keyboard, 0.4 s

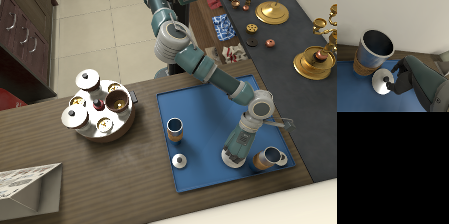R 210 742 179, 1 100 1, -46 1 -89, 18, tips 15 24 124, 15 70 125, 7 43 74, -10 40 66, -22 39 60. Base. Camera 811, -5 90 43, 100 5 0

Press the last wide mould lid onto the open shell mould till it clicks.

> a1 f19 w1 x1
